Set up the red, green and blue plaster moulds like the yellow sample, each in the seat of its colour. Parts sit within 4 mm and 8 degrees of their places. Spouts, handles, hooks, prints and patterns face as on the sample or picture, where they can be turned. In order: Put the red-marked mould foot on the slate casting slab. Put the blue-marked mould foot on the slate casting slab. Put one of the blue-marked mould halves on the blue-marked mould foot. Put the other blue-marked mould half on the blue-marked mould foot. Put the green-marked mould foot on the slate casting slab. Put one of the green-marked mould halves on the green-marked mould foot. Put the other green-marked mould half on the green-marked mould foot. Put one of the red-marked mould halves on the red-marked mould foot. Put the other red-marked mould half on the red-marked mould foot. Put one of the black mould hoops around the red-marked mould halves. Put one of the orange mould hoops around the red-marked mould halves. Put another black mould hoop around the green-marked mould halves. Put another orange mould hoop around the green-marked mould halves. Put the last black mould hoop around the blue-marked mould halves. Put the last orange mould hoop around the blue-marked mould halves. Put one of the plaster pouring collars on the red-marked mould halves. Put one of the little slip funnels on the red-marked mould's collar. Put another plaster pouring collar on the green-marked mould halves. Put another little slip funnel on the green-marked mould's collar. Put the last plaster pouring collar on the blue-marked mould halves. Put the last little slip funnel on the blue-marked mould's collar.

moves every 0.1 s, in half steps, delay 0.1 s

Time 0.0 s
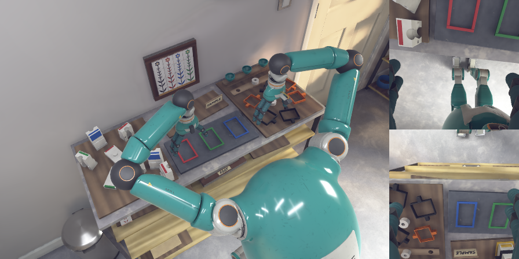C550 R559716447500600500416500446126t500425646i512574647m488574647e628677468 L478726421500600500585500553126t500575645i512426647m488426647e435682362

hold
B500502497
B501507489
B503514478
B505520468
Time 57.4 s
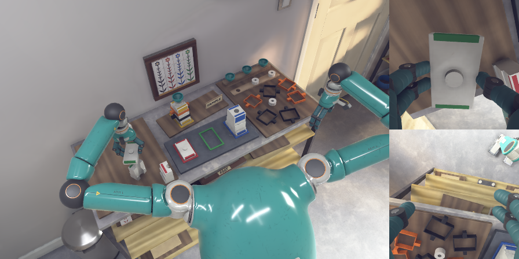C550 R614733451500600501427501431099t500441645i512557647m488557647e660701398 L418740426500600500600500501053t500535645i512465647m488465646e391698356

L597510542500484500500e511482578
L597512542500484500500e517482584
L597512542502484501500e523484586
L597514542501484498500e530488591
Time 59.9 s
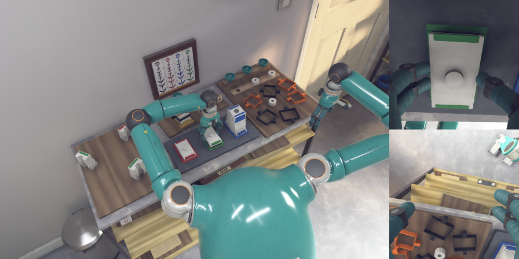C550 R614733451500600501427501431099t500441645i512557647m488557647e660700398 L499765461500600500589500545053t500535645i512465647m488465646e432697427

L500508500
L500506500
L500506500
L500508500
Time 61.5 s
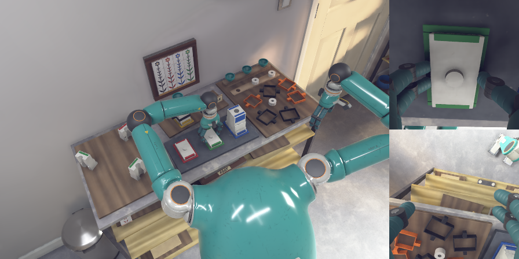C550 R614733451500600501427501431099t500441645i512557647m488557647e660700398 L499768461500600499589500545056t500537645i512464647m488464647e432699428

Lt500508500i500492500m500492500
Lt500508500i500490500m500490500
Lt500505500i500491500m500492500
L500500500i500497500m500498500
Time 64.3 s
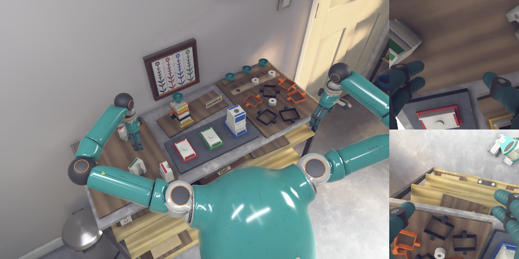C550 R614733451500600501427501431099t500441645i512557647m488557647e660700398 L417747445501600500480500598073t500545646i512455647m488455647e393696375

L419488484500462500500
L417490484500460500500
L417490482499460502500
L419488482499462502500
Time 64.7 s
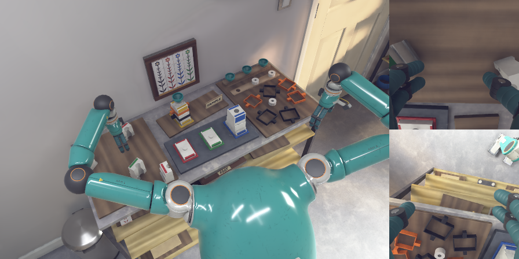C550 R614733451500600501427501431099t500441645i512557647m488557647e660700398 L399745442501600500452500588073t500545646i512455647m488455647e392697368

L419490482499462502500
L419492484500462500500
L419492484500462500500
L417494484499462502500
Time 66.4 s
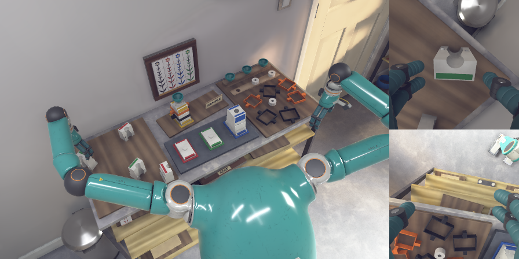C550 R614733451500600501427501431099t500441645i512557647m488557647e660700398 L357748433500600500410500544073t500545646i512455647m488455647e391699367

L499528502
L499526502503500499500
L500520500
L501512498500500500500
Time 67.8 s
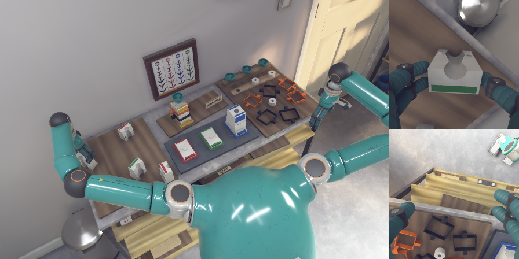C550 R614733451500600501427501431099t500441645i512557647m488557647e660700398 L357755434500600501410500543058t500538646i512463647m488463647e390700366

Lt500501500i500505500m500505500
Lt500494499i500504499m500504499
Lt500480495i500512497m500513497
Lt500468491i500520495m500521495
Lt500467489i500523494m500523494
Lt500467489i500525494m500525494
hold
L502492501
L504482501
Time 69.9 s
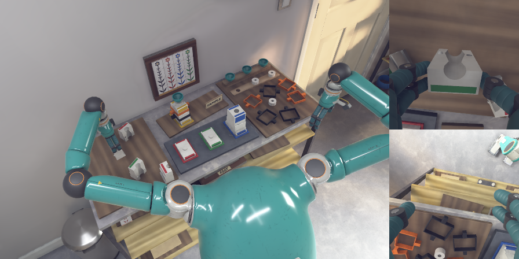C550 R614733451500600501427501431099t500441645i512557647m488557647e660700398 L395744440500600500447500585052t500535645i512466646m488465647e391698366

L584492514500540500500
L584492514501538498500
L584494514501538498500
L584492514500538500500
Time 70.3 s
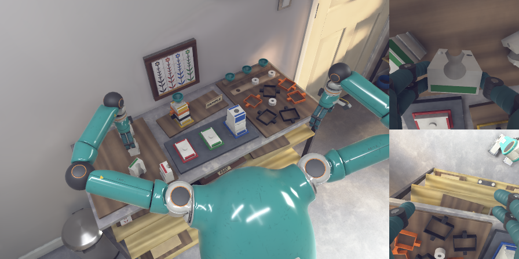C550 R614733451500600501427501431099t500441645i512557647m488557647e660701398 L413743443500600500474500597052t500535645i512466646m488465647e393695371

L584492514500538500500
L584492514501538498500
L582492514501540498500
L582492514500540500500e523482548
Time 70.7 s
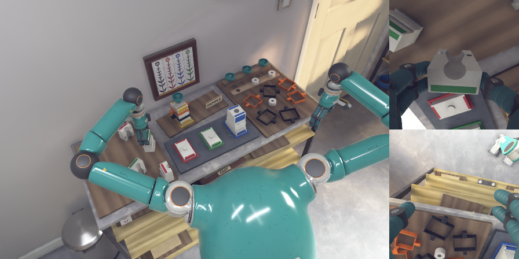C550 R614733451500600501427501431099t500441645i512557647m488557647e660700398 L431741446500600500503500600052t500535645i512466646m488465647e395693380

L582492514500538500500e527480550
L584492514500538500500e530484553
L584494514499538497500e534486554
L584492514501538498500
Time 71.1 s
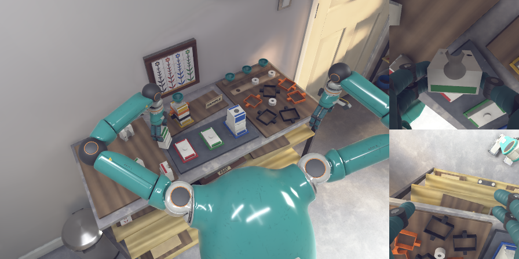C550 R614733451500600501427501431099t500441645i512557647m488557647e660701398 L451740449500600500535500594052t500535645i512466646m488465647e403689394

L584492514500538500500
L584492514500538500500
L584494514501540498500
L582496514501538498500e549490549
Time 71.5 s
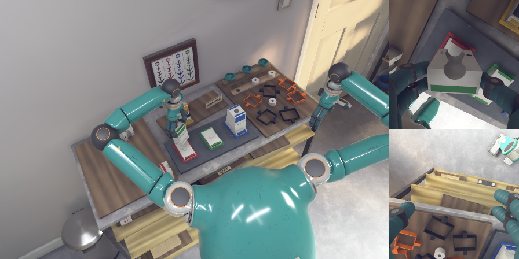C550 R614733451500600501427501431099t500441645i512557647m488557647e660701398 L467739452500600500557500582052t500535645i512466646m488465647e410687404

L582498514500538500500e556490551
L582498514500538500500e557494549
L582502514501538498500e554498544
L578510512501536498500e557502543
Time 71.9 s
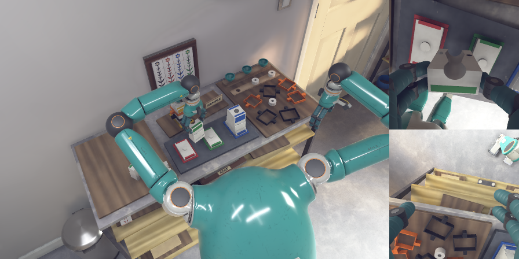C550 R614733451500600501427501431099t500441645i512557647m488557647e660700398 L487739455500600500581500559052t500535645i512466646m488465647e424685417

L566516510500526500500
L548524508500512500500
L528528505
L512526502
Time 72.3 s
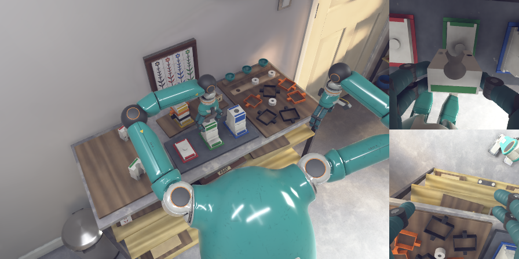C550 R614733451500600501427501431099t500441645i512557647m488557647e660700398 L499743457500600500589500546052t500535645i512466646m488465647e432687423

L503516499
L498506499
hold
L500498500500502500500
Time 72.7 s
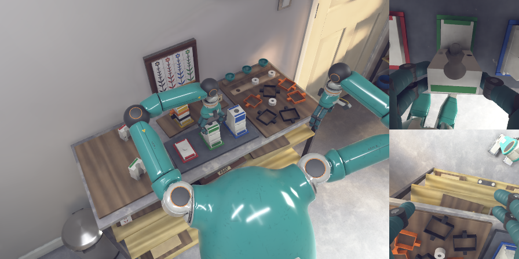C550 R614733451500600501427501431099t500441645i512557647m488557647e660700398 L500747458500600500589500546052t500535645i512466646m488465647e433689424

hold
hold
L503498499
L503500497
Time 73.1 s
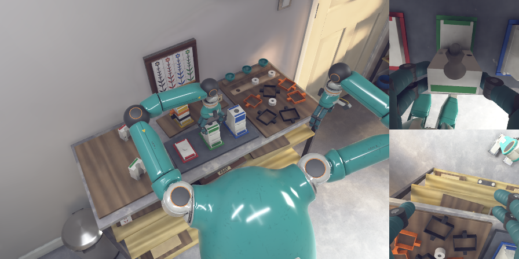C550 R614733451500600501427501431099t500441645i512557647m488557647e660700398 L500747458500600500589500545052t500535645i512466646m488465647e433689424

L503504499
L500504500
L500504500
L501504498
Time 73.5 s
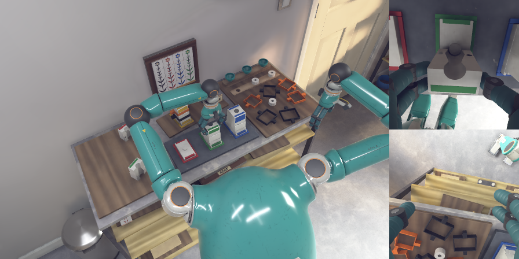C550 R614733451500600501427501431099t500441645i512557647m488557647e660700398 L501748457500600500589500545052t500535645i512466646m488465647e433689425

L501504498
L500502500
hold
hold
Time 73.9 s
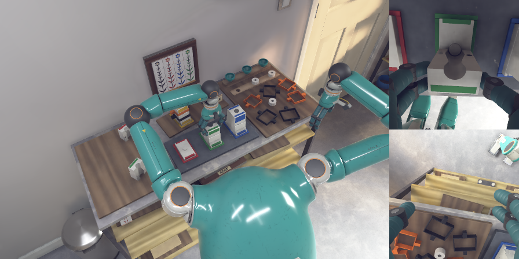C550 R614733451500600501427501431099t500441645i512557647m488557647e660700398 L501749457500600500589500545052t500535645i512466646m488465647e433690425

hold
L500500500t500483497i500513498m500513498
Lt500501500i500501500m500501500
Lt500501500i500499500m500499500
Lt500502500i500497500m500497500
Lt500502500i500496500m500496500
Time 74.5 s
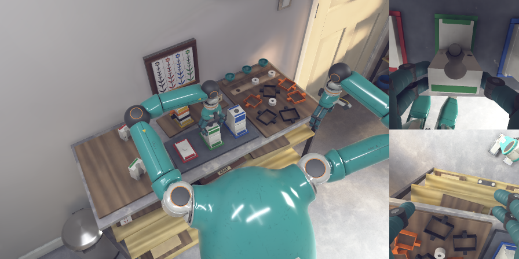C550 R614733451500600501427501431099t500441645i512557647m488557647e660700398 L501749457500600500589500545056t500538645i512464647m488464647e433690425

Lt500507500i500492500m500492500
Lt500508500
Lt500506500
hold
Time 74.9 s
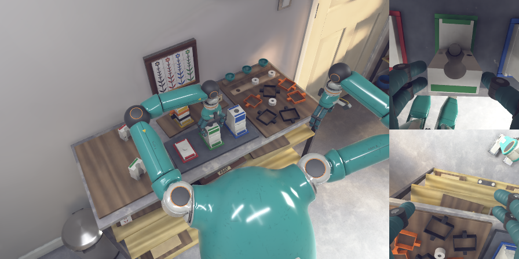C550 R614733451500600501427501431099t500441645i512557647m488557647e660700398 L501749457500600500589500545070t500544645i512457647m488457647e433690425

hold
L501488498
L501468498
L492458497
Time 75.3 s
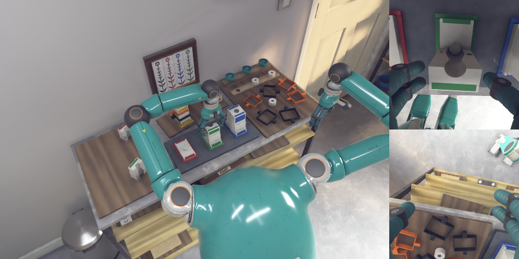C550 R614733451500600501427501431099t500441645i512557647m488557647e660700398 L501748457500600500589500545072t500545645i512456647m488456647e433689425

L478462490
L458472481498496499500
L438478470500490500500e449486459
L422482462500484500500e436488446
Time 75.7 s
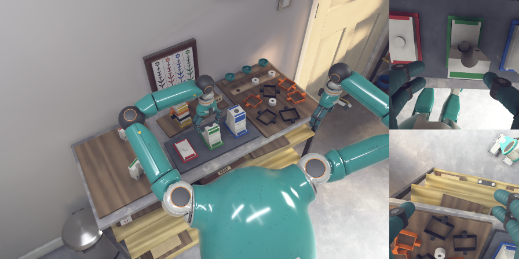C550 R614733451500600501427501431099t500441645i512557647m488557647e660700398 L494740454500600499588500547072t500545645i512456647m488456647e429687421

L410486456500482500500e424496433
L400494452500480500500e419506423
L398498452497480501500e425510419
L396500451497480501500e431512412
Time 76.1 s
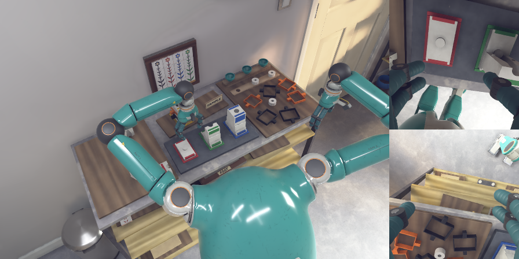C550 R614733451500600501427501431099t500441645i512557647m488557647e660700398 L474738445501600500581499559072t500545645i512456647m488456647e413686407

L398498452500480500500
L400500452500480500500
L398502452499482502500
L398504452499482502500
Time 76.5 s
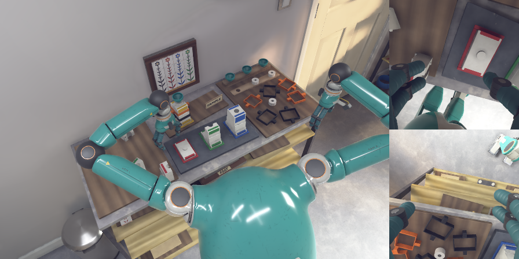C550 R614733451500600501427501431099t500441645i512557647m488557647e660700398 L453738434501600500571499570072t500545645i512456647m488456647e399689386

L398504452499480502500
L402508453498480499500
L406512454500482500500
L418518461499484502500
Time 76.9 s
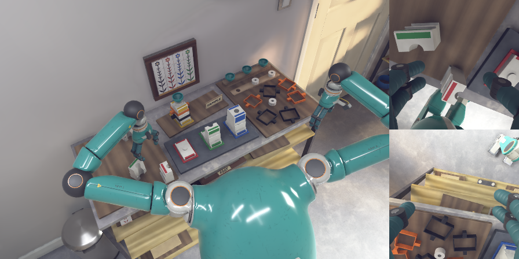C550 R614733451500600501427501431099t500441645i512557647m488557647e660700398 L429740423501600500559499580072t500545645i512456647m488456647e391697359

L435520469499488502500
L455526478
L473530486499498502500
L487526494
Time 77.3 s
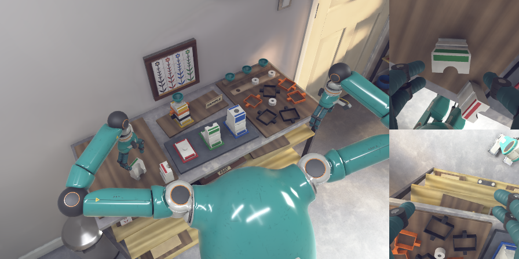C550 R614733451500600501427501431099t500441645i512557647m488557647e660700398 L418744418501600500555500584072t500545645i512456647m488456647e391699350

hold
hold
hold
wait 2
L501500503
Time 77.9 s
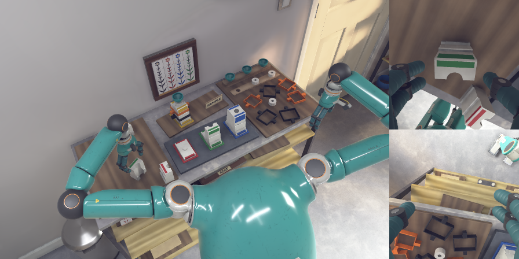C550 R614733451500600501427501431099t500441645i512557647m488557647e660700398 L417747418500600500555500584072t500545645i512456647m488456647e391700348

hold
hold
hold
L500512500
L498524499
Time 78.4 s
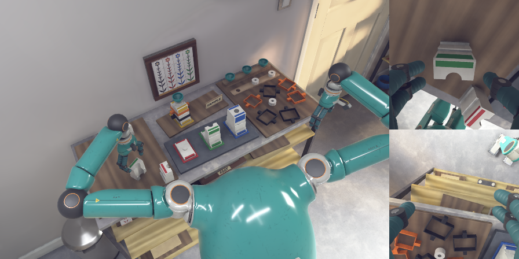C550 R614733451500600501427501431099t500441645i512557647m488557647e660700398 L418747418500600500555500584072t500545645i512456647m488456647e391699349

L498530499
L499530497
L501524498
L500518500
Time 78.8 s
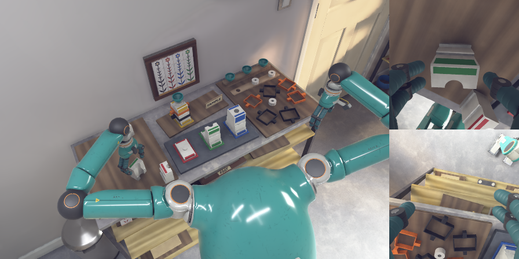C550 R614733451500600501427501431099t500441645i512557647m488557647e660700398 L417753418500600500555500584072t500545645i512456647m488456647e391700348

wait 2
L500500500
hold
Lt500495500i500504500m500504500
Li500505500m500505500
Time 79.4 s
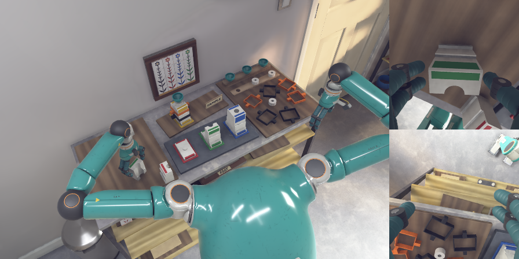C550 R614733451500600501427501431099t500441645i512557647m488557647e660700398 L417755418500600500555500584072t500545645i512456647m488456647e391700348

Lt500495500i500505500
Lt500495500i500505500m500505500
Lt500495500i500505500m500505500
Lt500495500i500505500m500505500
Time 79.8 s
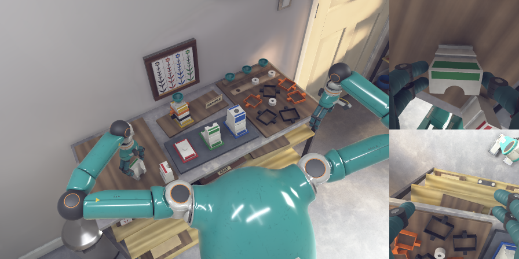C550 R614733451500600501427501431099t500441645i512557647m488557647e660700398 L417755418500600500555500584061t500539645i512462647m488461647e391700348

Lt500501500i500505500m500505500
Lt500501500i500505500m500505500
Lt500493499m500504499
Lt500479496i500512498m500512498
Lt500468491i500520495m500520495
Lt500467489i500524493m500524493
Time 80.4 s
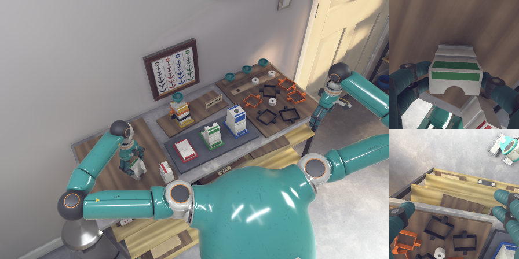C550 R614733451500600501427501431099t500441645i512557647m488557647e660700398 L417755418500600500555500584054t500536645i512466647m488466647e391700348

Lt500467489i500526493m500526493
L500498500
L500496500
L501486503
L504476506
L514468522
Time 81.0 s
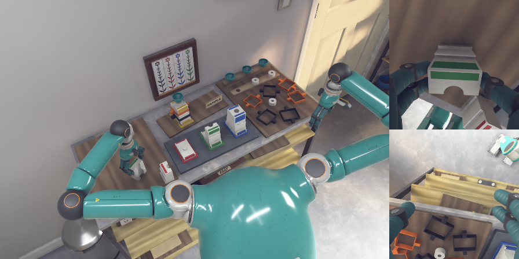C550 R614733451500600501427501431099t500441645i512557647m488557647e660700398 L417754418500600500555500584052t500535645i512466647m488466646e391700348

L523464538500504500500
L537466557501510498500
L552470571500514500500
L563474579502518501500e515476603
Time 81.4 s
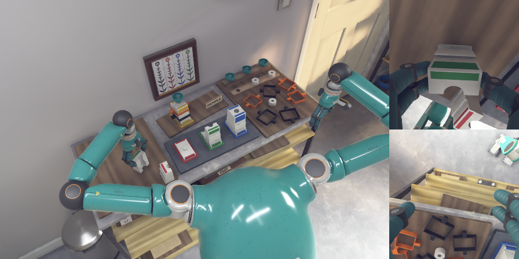C550 R614733451500600501427501431099t500441645i512557647m488557647e660700398 L422748426501600500557500582052t500535645i512466647m488466646e391698358

L571478582502518501500e525472604
L576480579500518500500e532474602
L583486573500520500500
L588486569502520501500
